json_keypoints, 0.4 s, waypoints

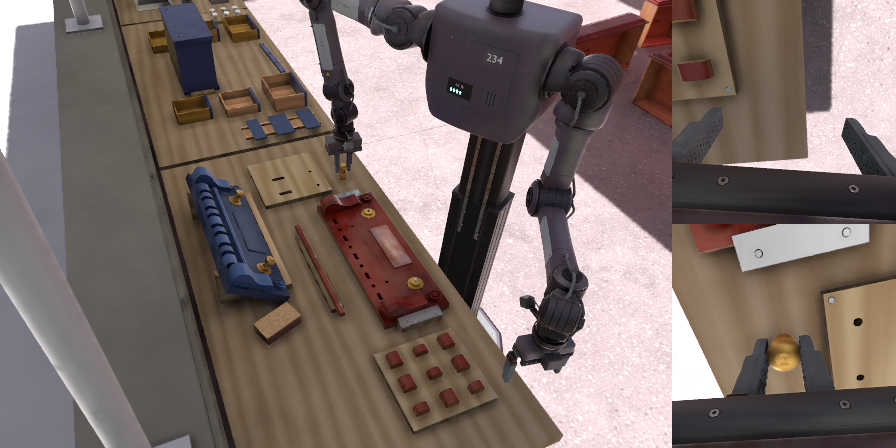R 58 -427 73, 0 0 -100, 80 -60 0, 27. L 416 378 98, 0 0 -100, -77 64 0, 110. Base. Camera 1194 425 1137, -58 -45 -68, -62 79 1
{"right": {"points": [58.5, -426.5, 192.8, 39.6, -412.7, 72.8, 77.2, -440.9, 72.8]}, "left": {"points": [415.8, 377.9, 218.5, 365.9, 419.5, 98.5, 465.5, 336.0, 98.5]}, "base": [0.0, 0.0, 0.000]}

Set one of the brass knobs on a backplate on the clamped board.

{"right": {"points": [121.2, -303.9, 196.2, 110.7, -301.7, 76.2, 130.9, -305.2, 76.2]}, "left": {"points": [416.2, 378.5, 218.2, 366.2, 419.8, 98.1, 465.8, 336.3, 98.2]}, "base": [-0.1, -0.2, 0.000]}
